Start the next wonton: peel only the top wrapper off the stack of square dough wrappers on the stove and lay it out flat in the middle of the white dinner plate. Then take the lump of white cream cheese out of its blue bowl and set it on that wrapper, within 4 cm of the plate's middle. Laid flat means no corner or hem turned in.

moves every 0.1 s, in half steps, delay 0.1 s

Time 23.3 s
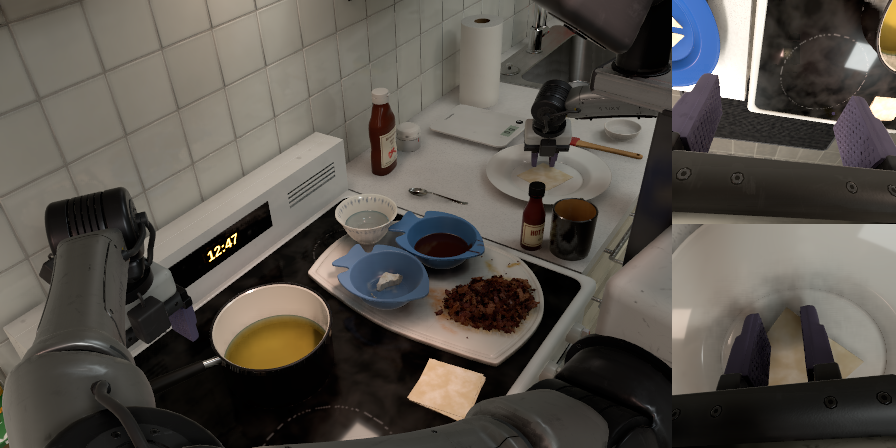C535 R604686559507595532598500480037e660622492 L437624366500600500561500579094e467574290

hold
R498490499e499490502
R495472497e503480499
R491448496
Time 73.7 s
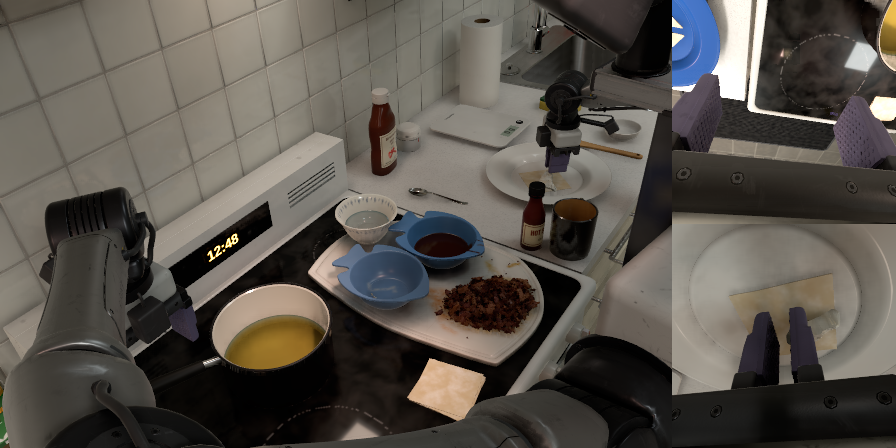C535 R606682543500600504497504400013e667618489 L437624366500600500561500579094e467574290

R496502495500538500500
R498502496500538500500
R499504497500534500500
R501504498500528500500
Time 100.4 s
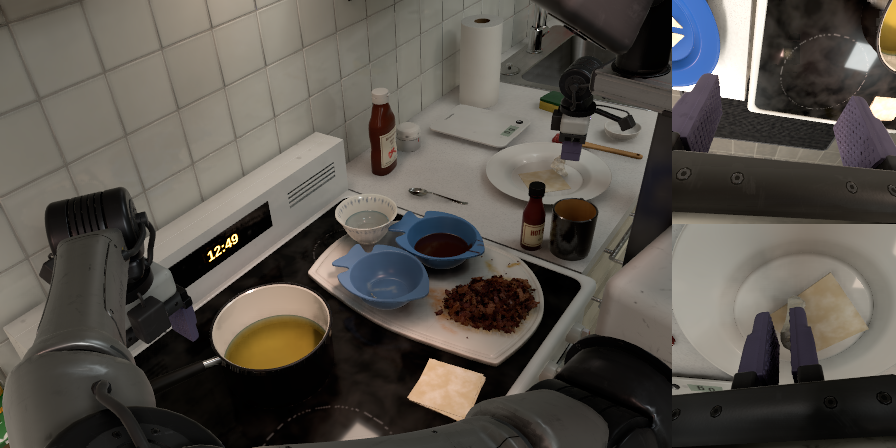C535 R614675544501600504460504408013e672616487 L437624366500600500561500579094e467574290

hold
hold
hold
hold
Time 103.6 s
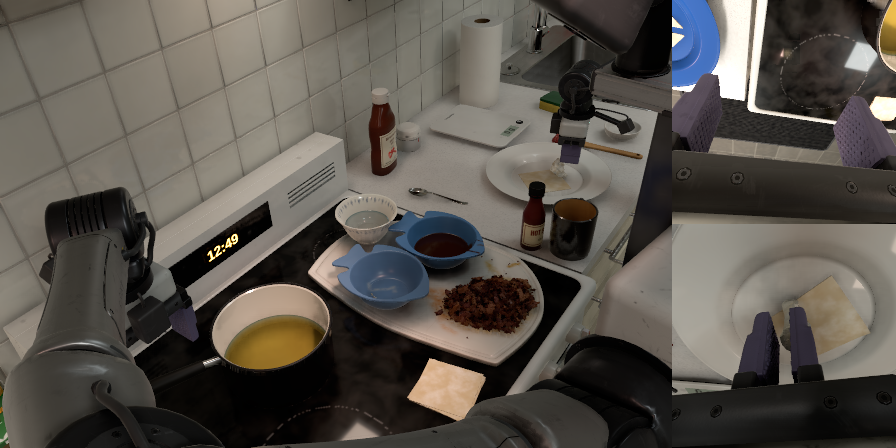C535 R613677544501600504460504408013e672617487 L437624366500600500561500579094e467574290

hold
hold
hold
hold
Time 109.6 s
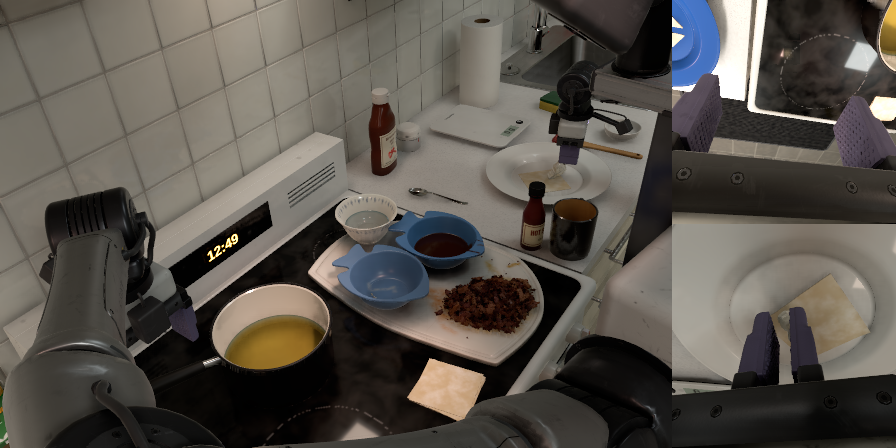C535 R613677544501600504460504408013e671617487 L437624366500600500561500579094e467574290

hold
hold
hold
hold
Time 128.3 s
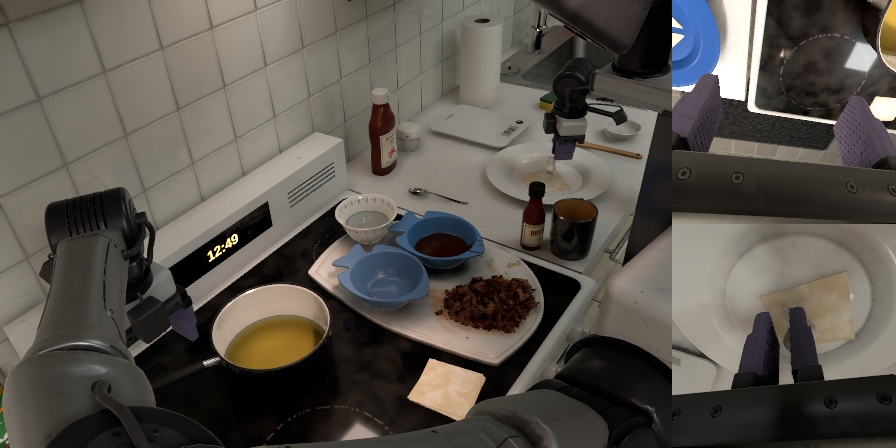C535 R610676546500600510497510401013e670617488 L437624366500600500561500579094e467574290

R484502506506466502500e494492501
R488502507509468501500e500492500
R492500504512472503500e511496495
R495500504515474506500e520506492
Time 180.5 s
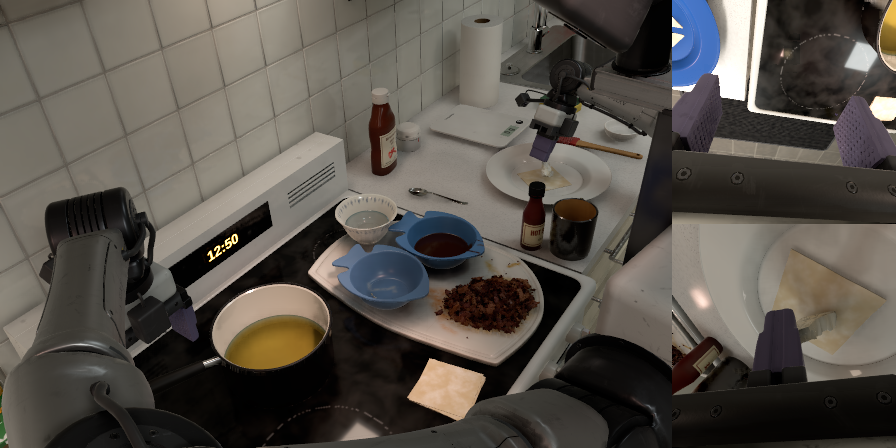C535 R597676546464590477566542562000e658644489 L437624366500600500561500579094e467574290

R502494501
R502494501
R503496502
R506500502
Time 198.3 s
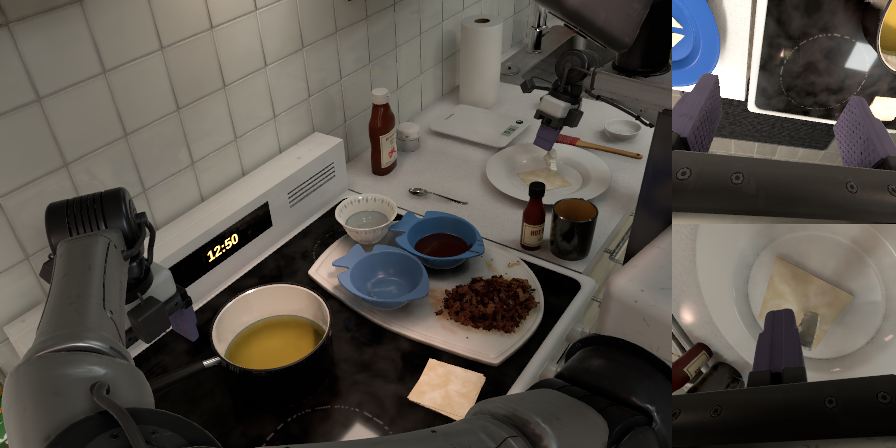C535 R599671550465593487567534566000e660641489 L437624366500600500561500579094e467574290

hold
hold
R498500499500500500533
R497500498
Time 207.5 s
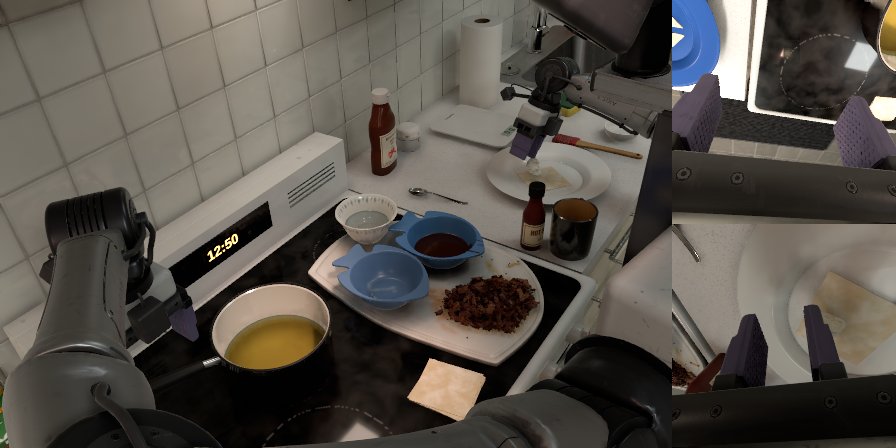C535 R587672544465593487567534566033e656644489 L437624366500600500561500579094e467574290

hold
hold
hold
hold
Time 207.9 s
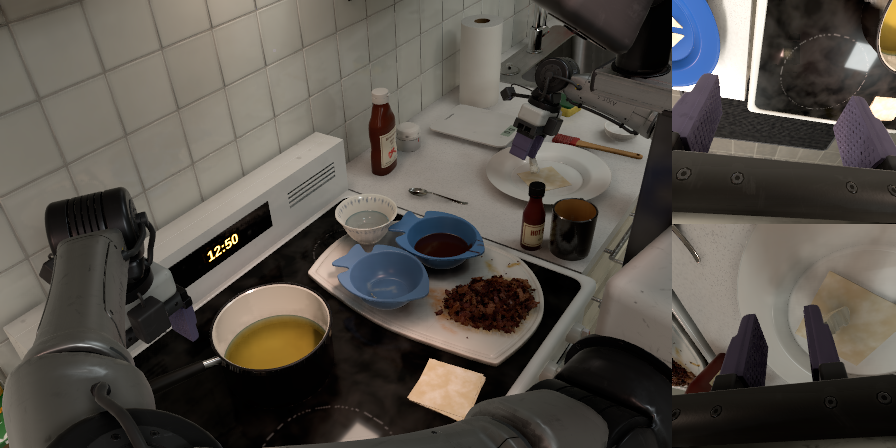C535 R587672544465593487567534566033e656644489 L437624366500600500561500579094e467574290

hold
hold
hold
hold
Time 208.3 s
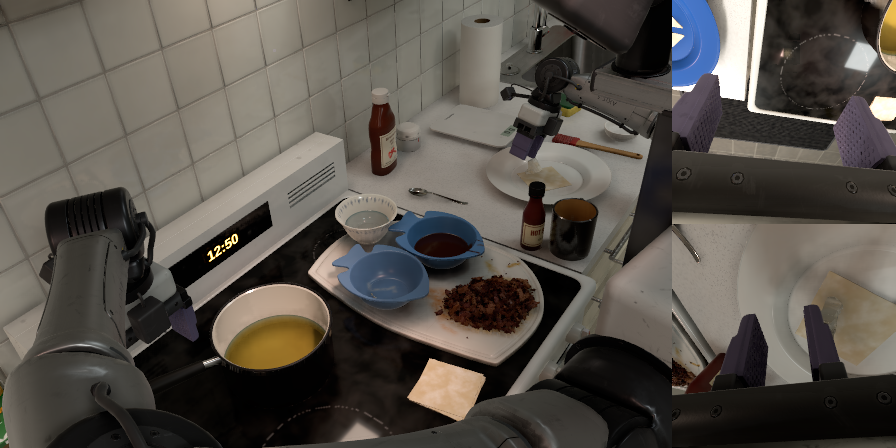C535 R587672544465593487567534566033e656644489 L437624366500600500561500579094e467574290

hold
hold
hold
hold
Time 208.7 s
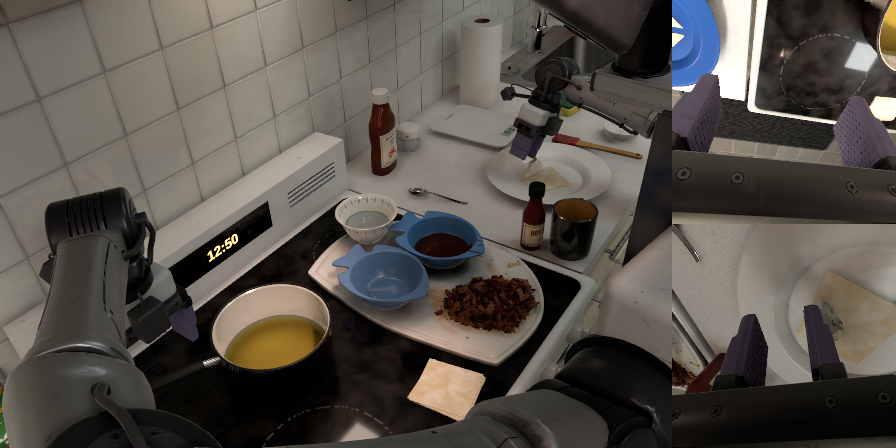C535 R587672544465593487567534566033e656644489 L437624366500600500561500579094e467574290

hold
hold
hold
hold
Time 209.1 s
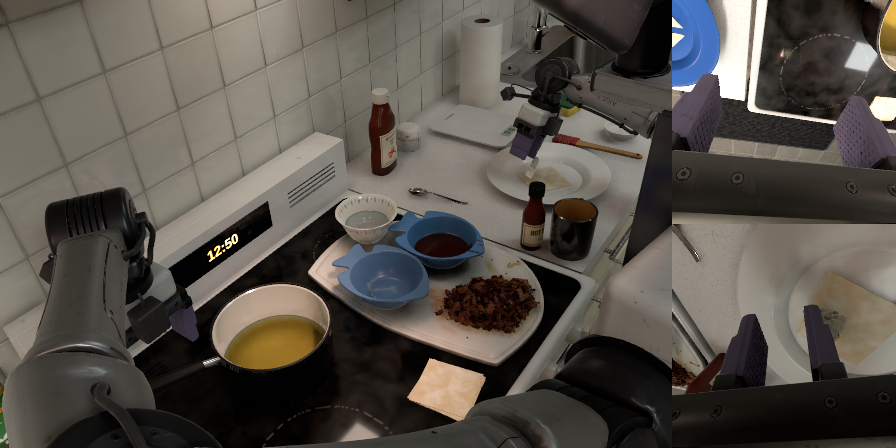C535 R587672544465593487567534566033e656644489 L437624366500600500561500579094e467574290

hold
hold
hold
hold
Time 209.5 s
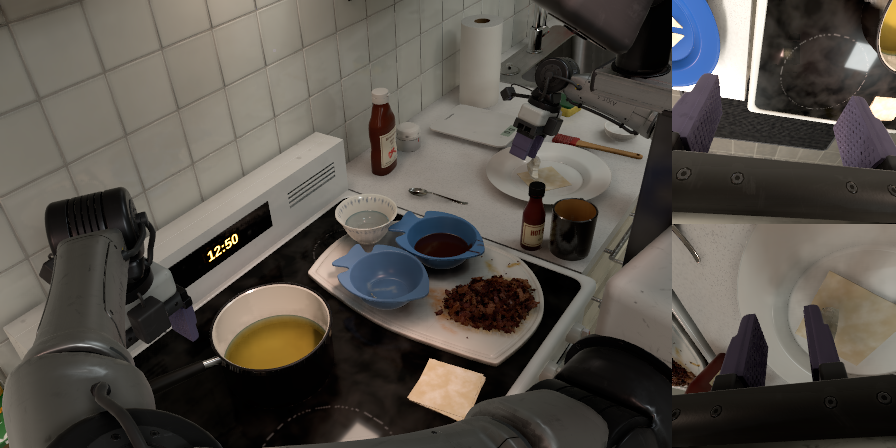C535 R587672544465593487567534566033e656644489 L437624366500600500561500579094e467574290

hold
hold
hold
hold
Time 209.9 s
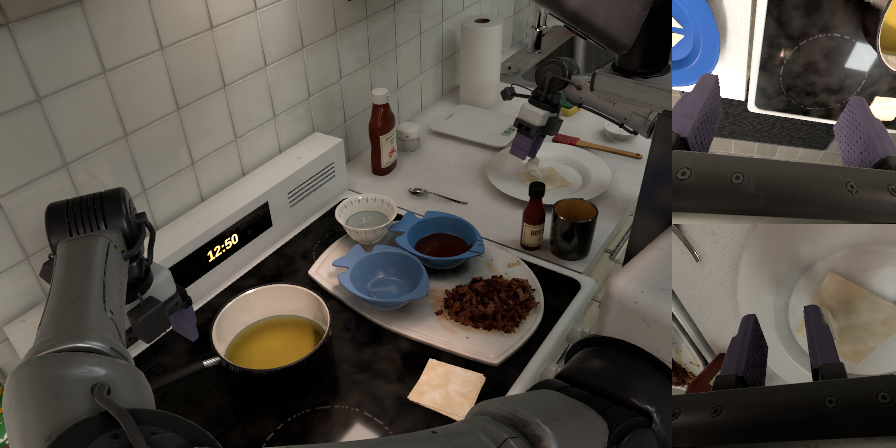C535 R587672544465593487567534566033e656644489 L437624366500600500561500579094e467574290

hold
hold
hold
hold
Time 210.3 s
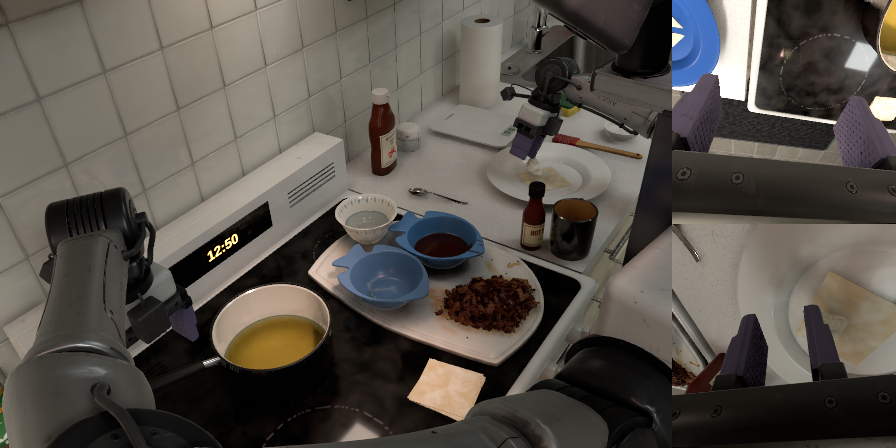C535 R587672544465593487567534566033e656644489 L437624366500600500561500579094e467574290

hold
R501504498
R502508497498500499500
R507510497
R508508498
R510508500
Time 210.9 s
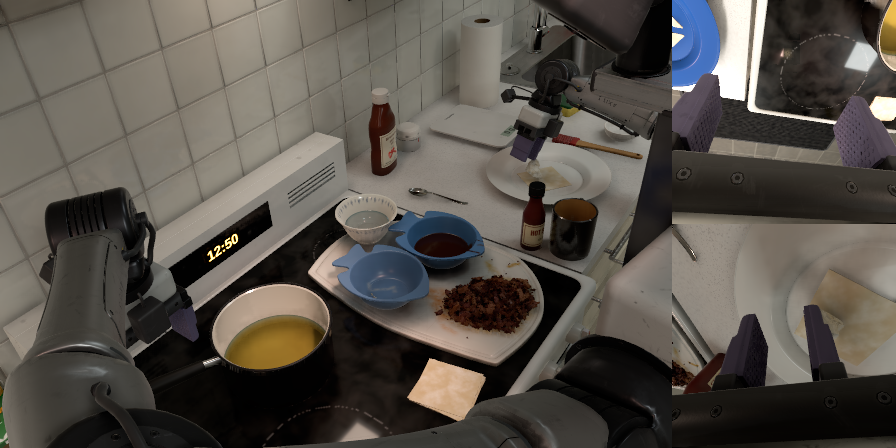C535 R588674544466593487567534566033e657644489 L437624366500600500561500579094e467574290

R508508498
R507506500
R505504503
hold
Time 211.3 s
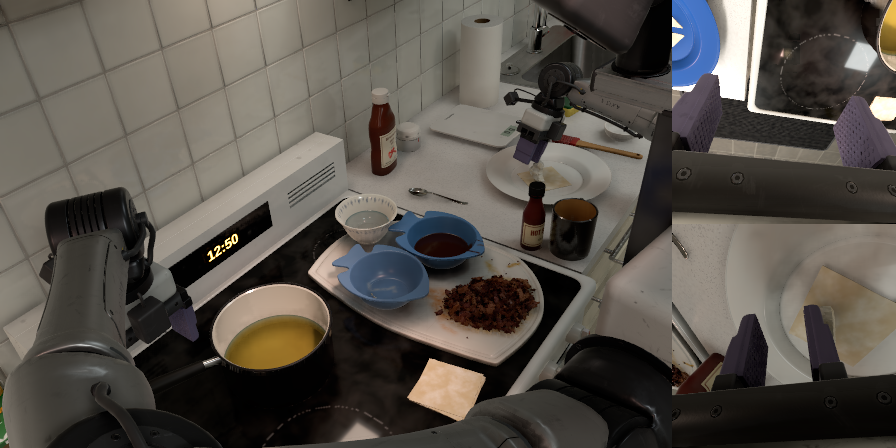C535 R590675543466593487567534566033e658645488 L437624366500600500561500579094e467574290

hold
hold
R503498495
R504496491
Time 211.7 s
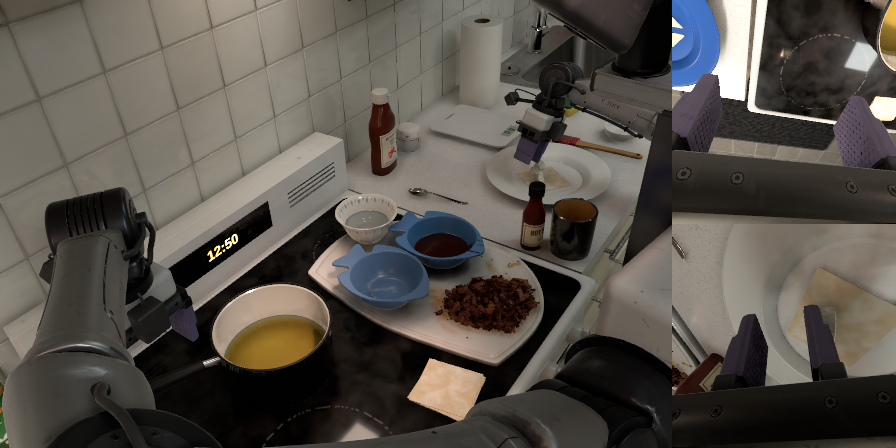C535 R590675544466593487567534566033e658645488 L437624366500600500561500579094e467574290

R506496492502500501500
R502496494
R497494498502500501500
R493494500502500501500
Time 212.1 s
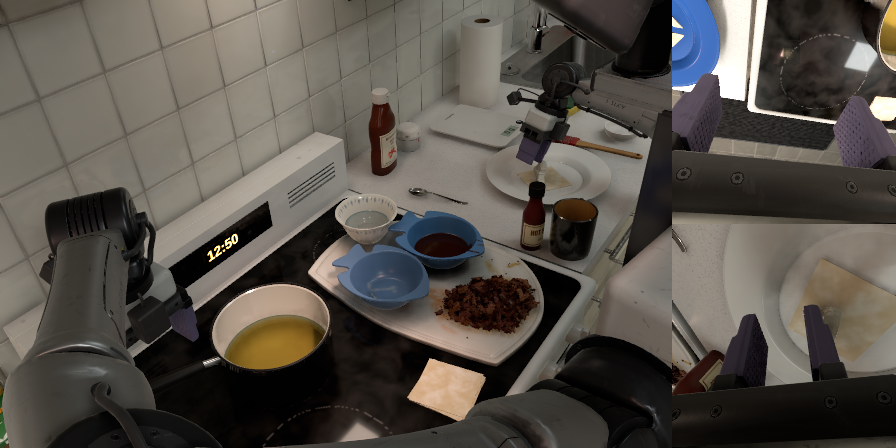C535 R590674542465593488567534566033e660644488 L437624366500600500561500579094e467574290

R489496502503500502500
R486498503
R484500501
R484500501502500501500
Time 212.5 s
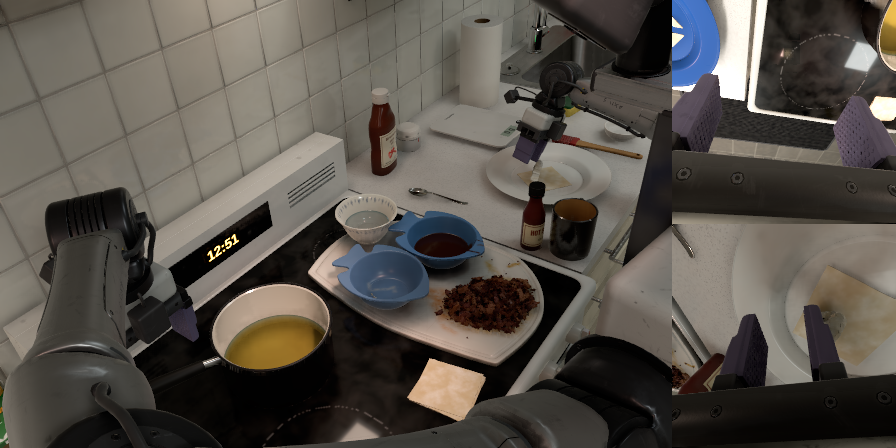C535 R588674543464593489567534567033e658645488 L437624366500600500561500579094e467574290

R489502502
R492504502503500502500
R496506502
R499506502501500503500
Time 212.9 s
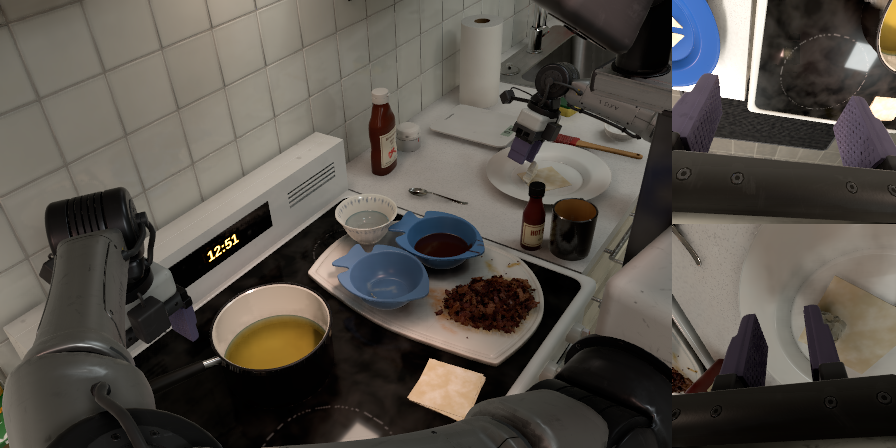C535 R586674543463593490566533567033e658645488 L437624366500600500561500579094e467574290

R503504507501502503500
R505504511
R508504510502500501500
R509504511503498502500
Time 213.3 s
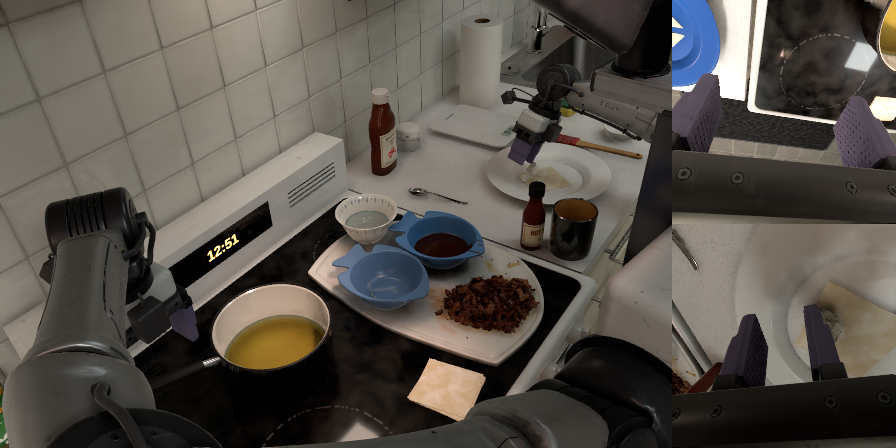C535 R587675545462592491566534567033e658646488 L437624366500600500561500579094e467574290

R512504511
R513504509502500501500
R512504508502502501500
R512506508
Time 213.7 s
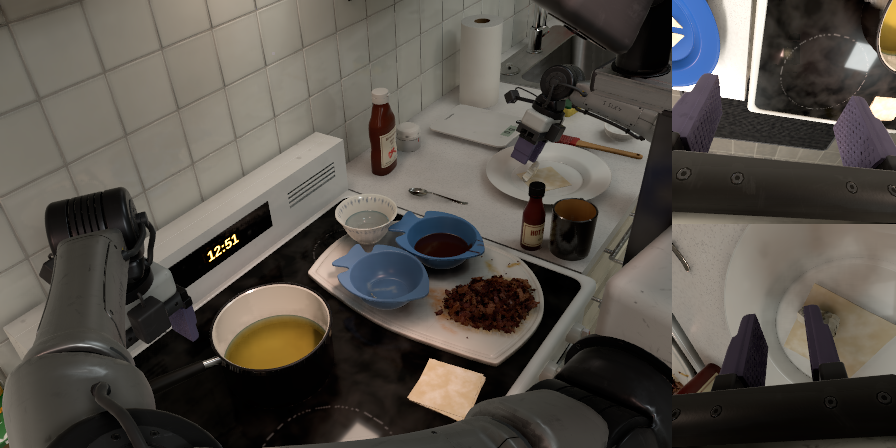C535 R589676546461592493566533568033e659645488 L437624366500600500561500579094e467574290

R508506506502500501500
R507506505503498502500
R505504503
R503502502502500501500
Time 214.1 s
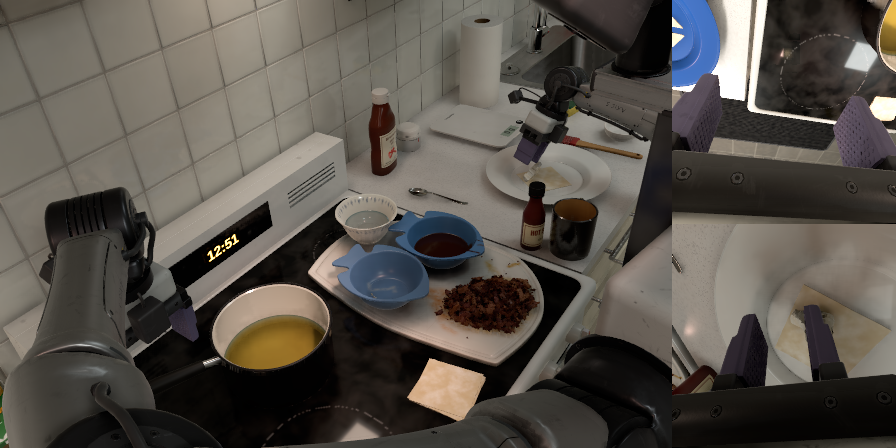C535 R591677548460591494565533569033e660646487 L437624366500600500561500579094e467574290

hold
hold
R502500501502504504500
R504500501504510505500
R508500498504512505500
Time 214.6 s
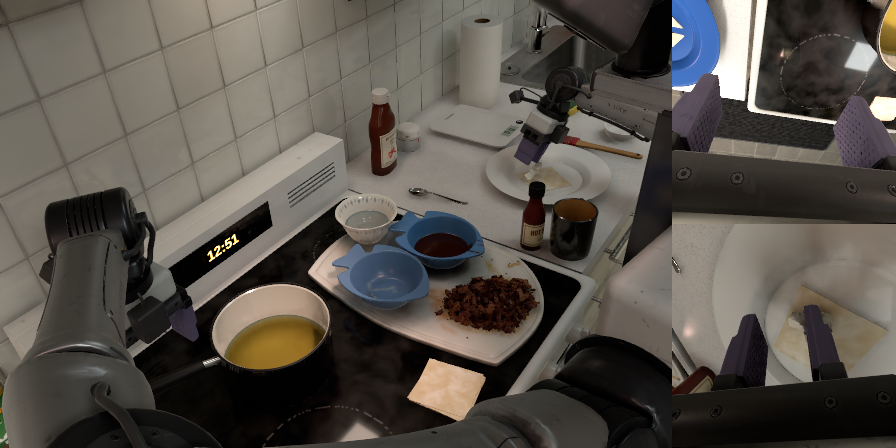C535 R591677548458591496566533568033e662646487 L437624366500600500561500579094e467574290

R509500494504512505500
R509500494504510505500
R510502492505510503500
R508502491505510503500
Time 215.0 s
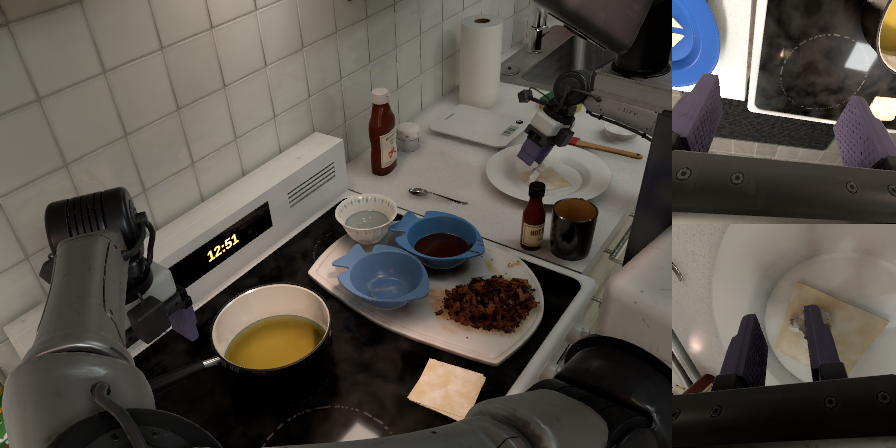C535 R592677547455590501570534564033e666646485 L437624366500600500561500579094e467574290

R508504491504512505500
R509504494502512504500
R509504494502510504500
R509506494505510503500
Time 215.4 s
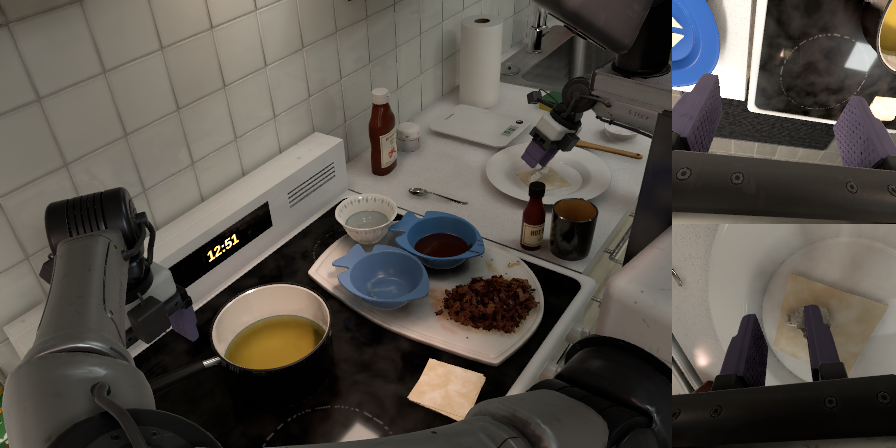C535 R594678545453588508574534558033e673645482 L437624366500600500561500579094e467574290

R507508493505510503500
R506508495505510503500
R505508496503510502500
R505510496501512503500
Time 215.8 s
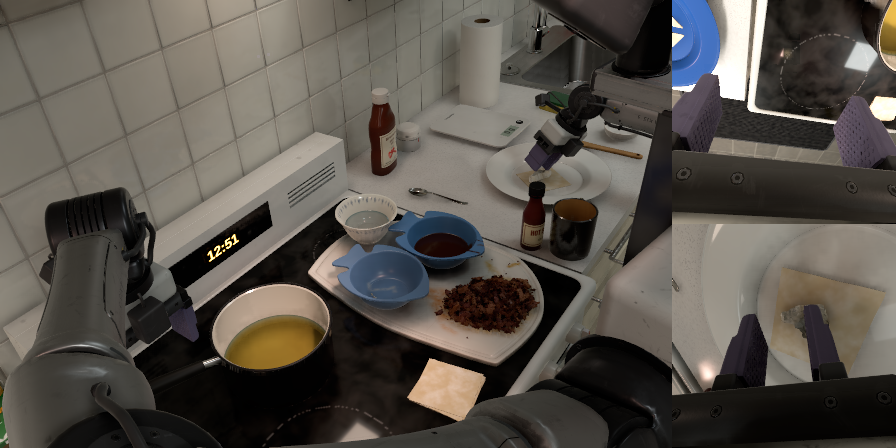C535 R596679544452586515577534554033e677645480 L437624366500600500561500579094e467574290

R507510497501512503500
R505508496500510500500
R503506499500510500500
R502508501499510502500
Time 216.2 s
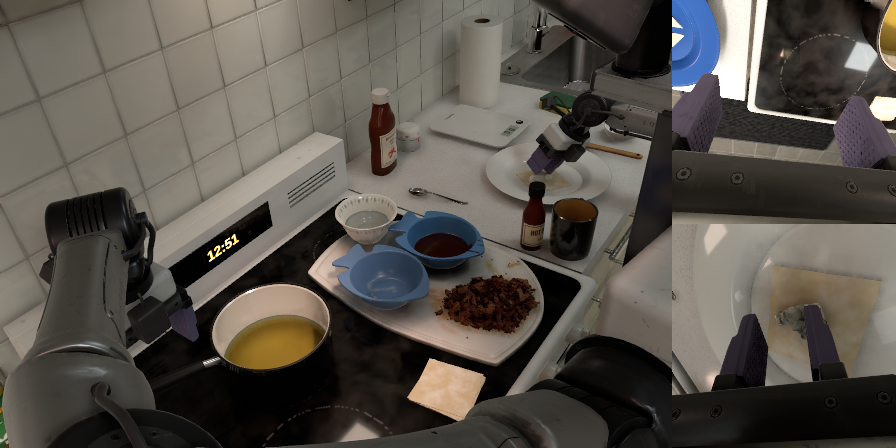C535 R597681543453586519581534548033e679644479 L437624366500600500561500579094e467574290

R502506501499510502500
R503504499500506500500
R500500500
R500500500
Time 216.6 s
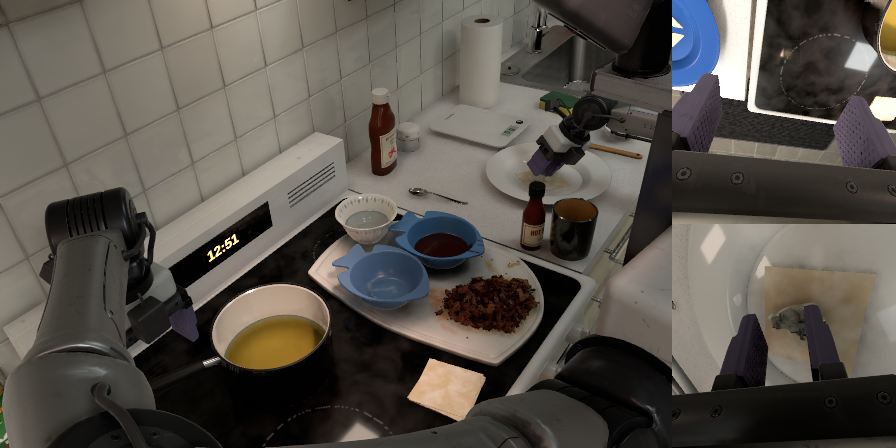C535 R597682544453586521583535543033e679644479 L437624366500600500561500579094e467574290

hold
hold
R500502500502504494500
R500502500503506488500
R497504501505508482500
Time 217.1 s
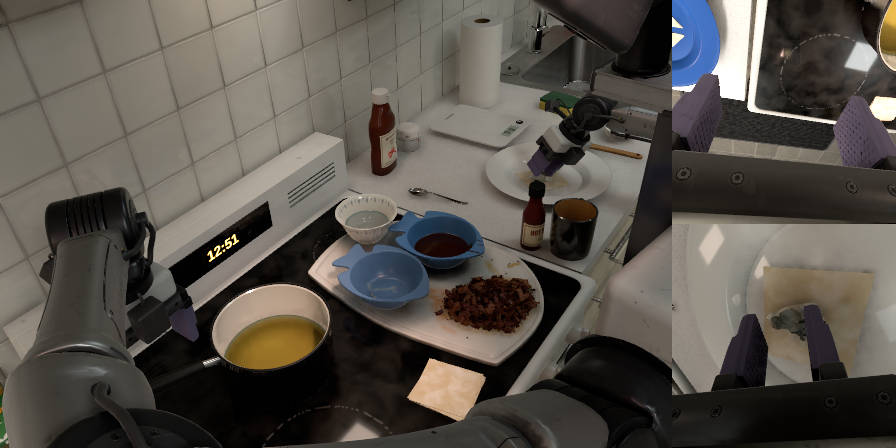C535 R597682544455586522584534542033e679644479 L437624366500600500561500579094e467574290

R499504502506508480500
R497504501506508480500
R499504502506506485500
R499502502504504491500
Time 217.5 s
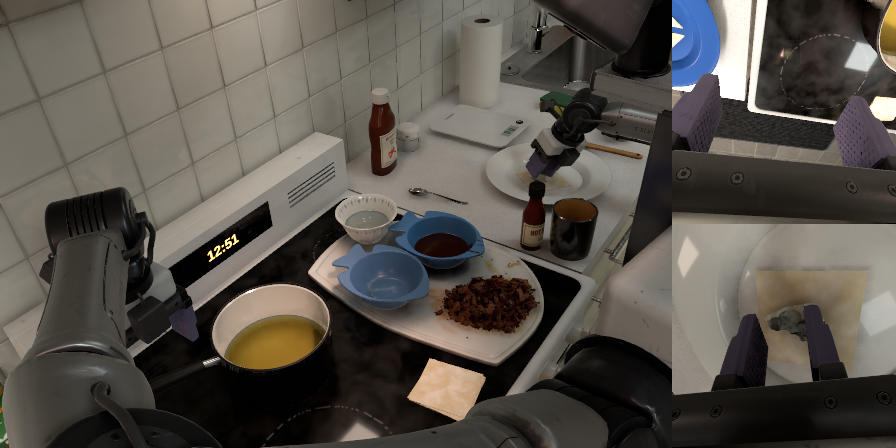C535 R597683544469591528590519538033e675645481 L437624366500600500561500579094e467574290

hold
hold
R503500499499500497493
R506502502501502496500
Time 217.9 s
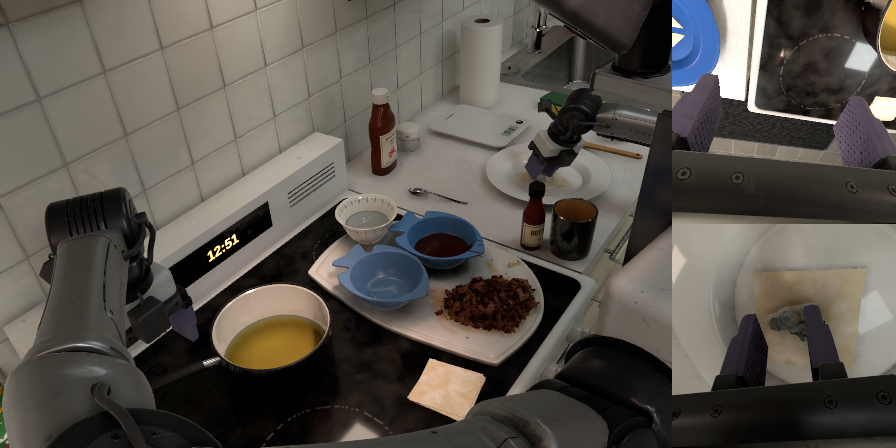C535 R597683544472591530591516537033e675645481 L437624366500600500561500579094e467574290

R503502502502504494500
R502502501504504491500
R499502502505506486500
R500502500504506483500
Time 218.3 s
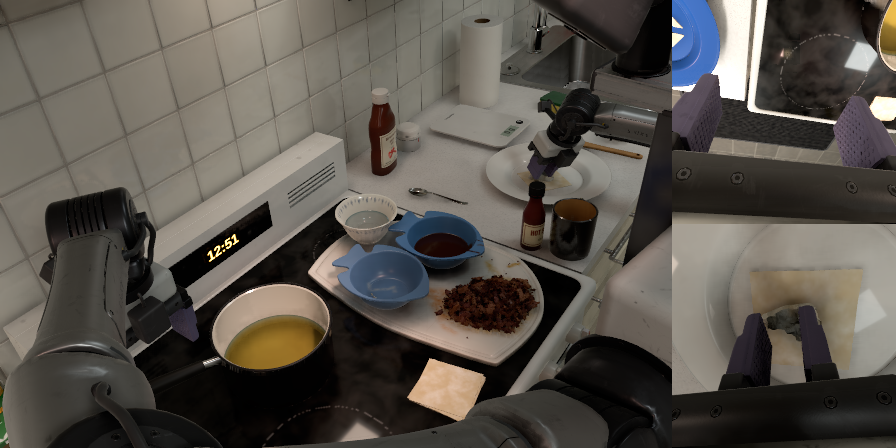C535 R598684544478592532593510535026e673646482 L437624366500600500561500579094e467574290

R500502500504506483500
R500502500506506485500
R497502501505506486500
R497500501505506489500
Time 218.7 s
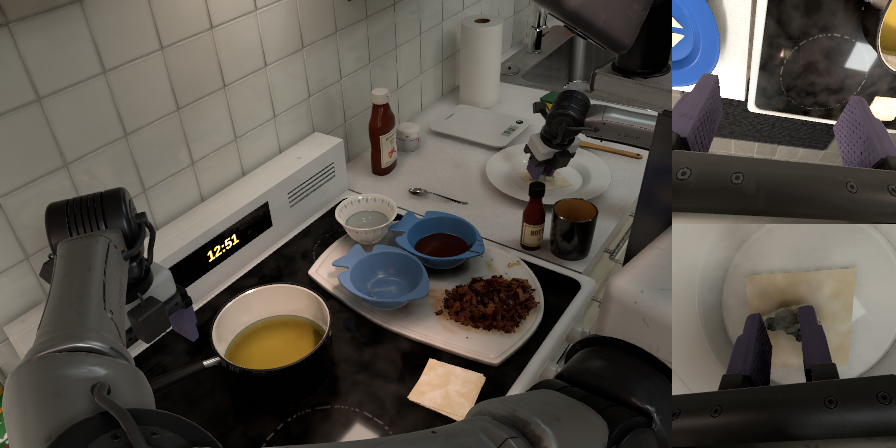C535 R598684544490593536595498531026e670646483 L437624366500600500561500579094e467574290

R500500500504504491500
R500502500503502492500
R500502500
hold
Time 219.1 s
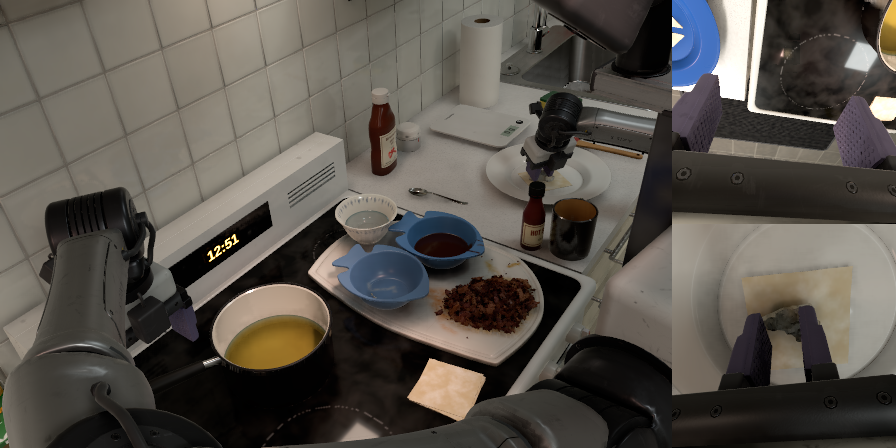C535 R597684544497592538595491529026e668647484 L437624366500600500561500579094e467574290

hold
hold
hold
R502500501501502498497
R504500501502502494500
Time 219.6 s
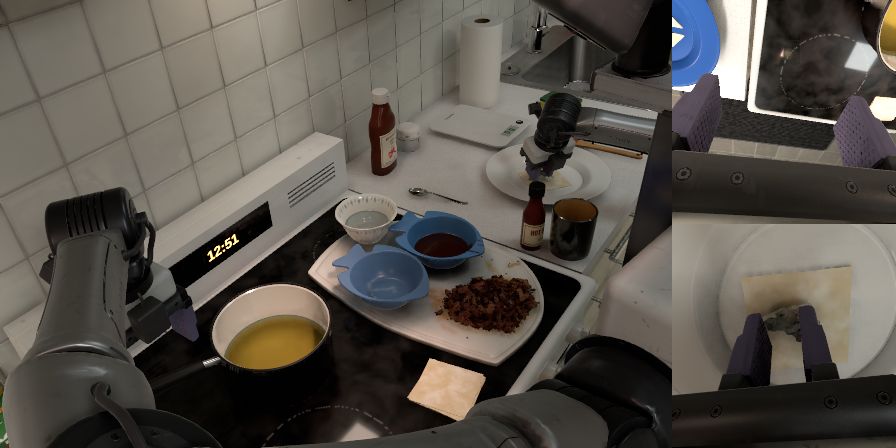C535 R598684544498592538596491528026e668647484 L437624366500600500561500579094e467574290

R503500502503504492500
R502500501504504491500
R500500500504504491500
R500500500502504489500
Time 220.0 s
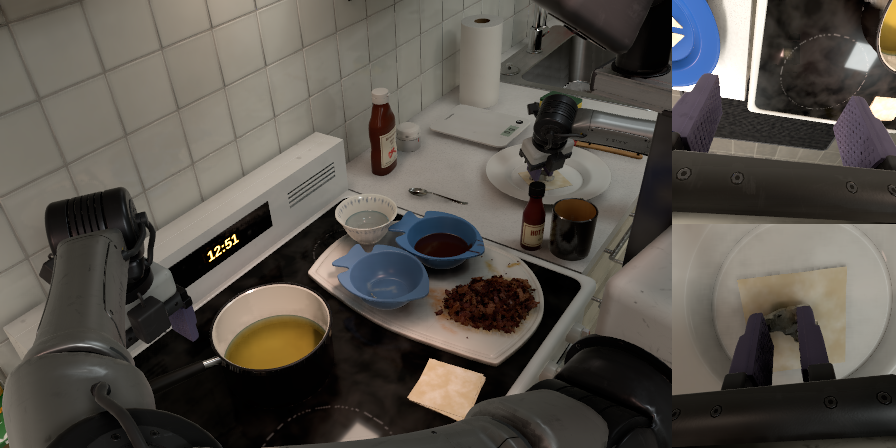C535 R598684545504591540595484525023e666647485 L437624366500600500561500579094e467574290

R499500502502504489500
R500502500503504492500
R500502500502502494500
R501502498502502494500
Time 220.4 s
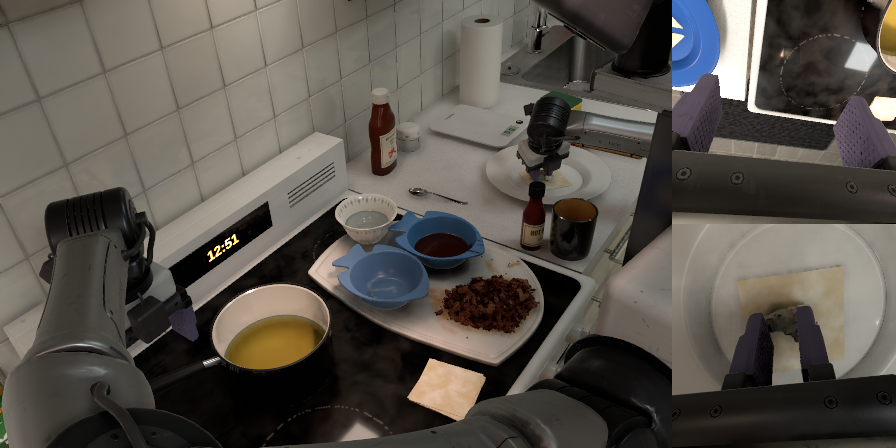C535 R598685545510590542595479523023e664648485 L437624366500600500561500579094e467574290

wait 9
R500502500
hold
hold
hold
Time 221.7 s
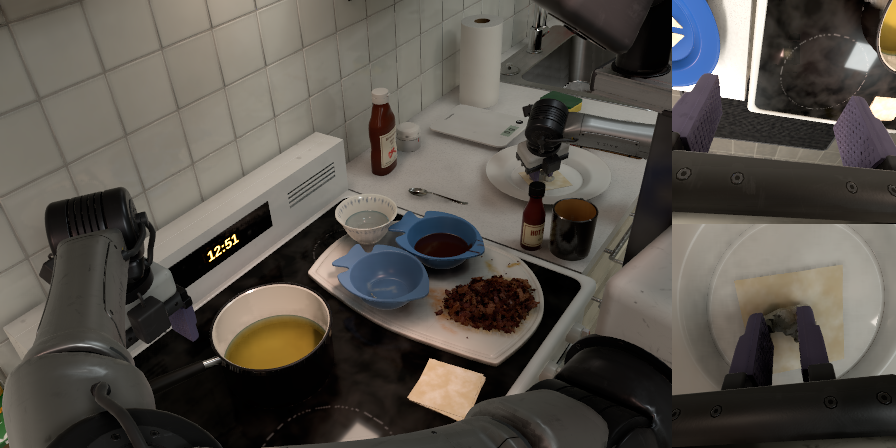C535 R598685545512590542595477522023e664648485 L437624366500600500561500579094e467574290

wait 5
R502500501500500500510
R503500502
R506500502
R506500502
R504498501
hold
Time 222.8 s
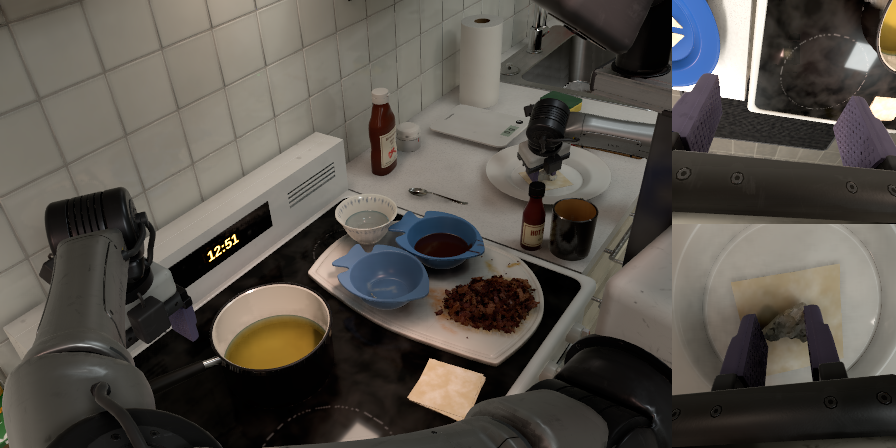C535 R599685545512590542595477522033e664648485 L437624366500600500561500579094e467574290

hold
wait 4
R500500500495498504500
R500500500490496508500
R502498501483496510500
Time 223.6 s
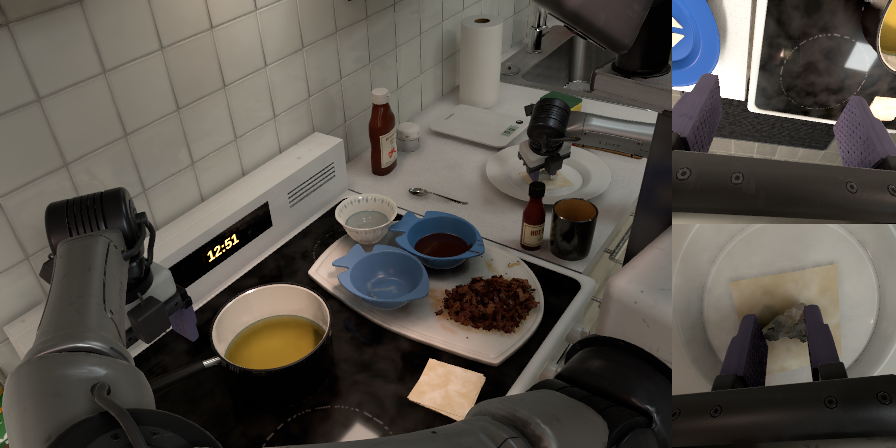C535 R599685545510591540595479523033e665647485 L437624366500600500561500579094e467574290

R500500500479494510500
R498498499476494510500
R498500499475496512500
R500498500478496511500
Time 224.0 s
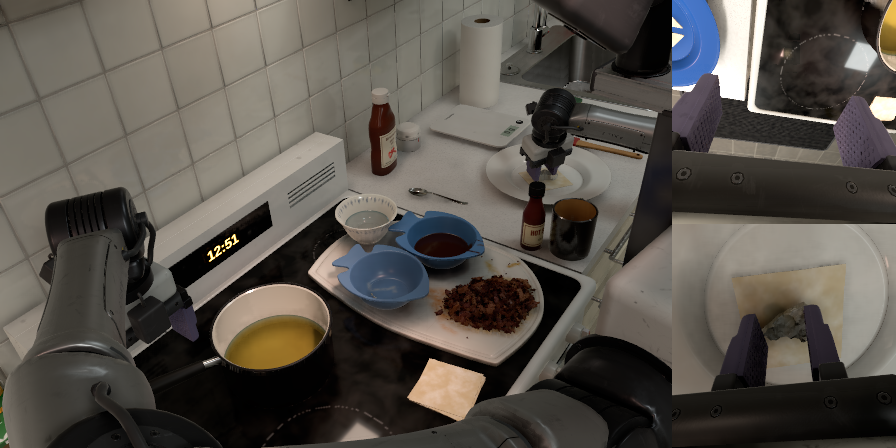C535 R599684545502596526595490529033e664647486 L437624366500600500561500579094e467574290

R500498500483496510500
R501500498488498507500
R501502498494500505500
hold
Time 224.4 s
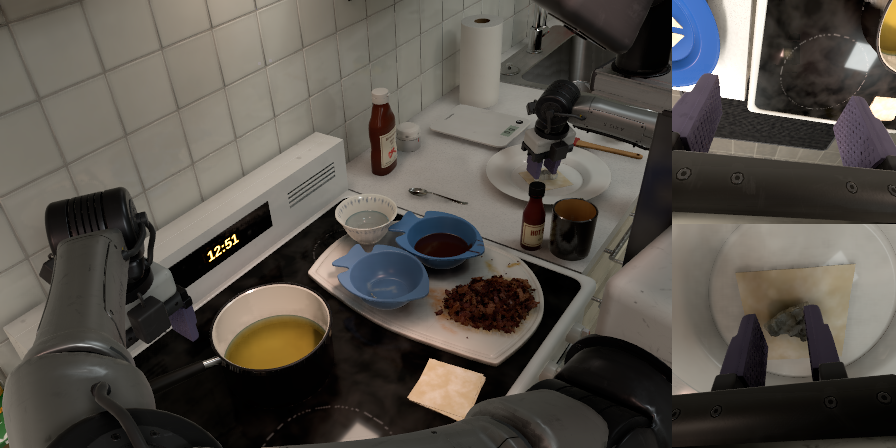C535 R599684545496599515595499532033e664647486 L437624366500600500561500579094e467574290

hold
hold
R500498500497498508500
R500496500493496517500
